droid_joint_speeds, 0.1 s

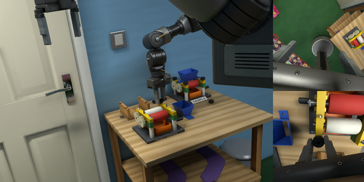R joints 73 34 -94 88 -76 -13 161, 521 -264 120, 0 0 -100, 30 95 0, 28. L joints 136 19 -129 88 -71 44 152, 555 225 518, 0 0 -100, 0 -100 0, 110. Torso joints 881. Base. Camera -55 778 611, 53 -78 -34, -84 -52 -12

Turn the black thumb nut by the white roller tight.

[0.00, 0.00, 0.00, 0.00, 0.00, 0.00, 0.00, 0.83, 0.00, 0.00, 0.00, 0.00, 0.00, 0.00, 0.00, 0.00, 0.000, 0.000, 0.000, 0.00]
